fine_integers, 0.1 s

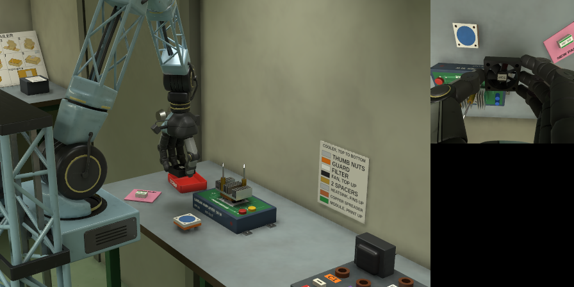R 526 210 159, 1 0 -100, 5 100 0, 55, tips 0 -40 175, 30 38 178, 0 38 178, -30 38 178. Camera -611 -1433 896, 58 75 -32, 79 -61 0
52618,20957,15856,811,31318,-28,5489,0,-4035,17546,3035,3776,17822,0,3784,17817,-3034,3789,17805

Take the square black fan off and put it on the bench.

50019,23365,11396,920,31384,50,4045,0,-2658,17259,3034,3021,17701,0,2945,17690,-3034,3061,17694
